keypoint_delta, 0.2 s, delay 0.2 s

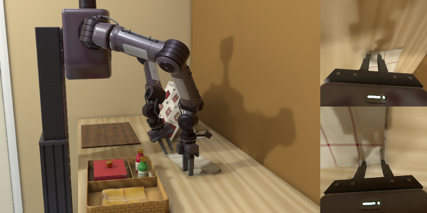R 107 559 1426, 0 100 0, 33 0 -94, 44. L 32 548 1660, 37 92 7, 87 -38 31, 22. Base. Camera 573, 0 20 98, 100 1 0

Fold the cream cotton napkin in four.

R503501492500500499500500499 L494497497499499500500499500 B500500500
